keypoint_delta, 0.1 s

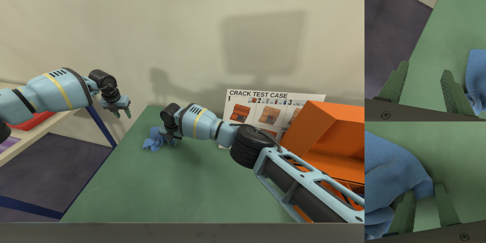R -52 537 392, -2 100 2, 97 3 -26, 28. L -302 415 473, -1 99 17, 100 1 -1, 47. Base. Head 0 44. Camera 550, 0 69 72, 100 0 0

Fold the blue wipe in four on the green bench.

R498502500504500499496500501 L500500500 E500500
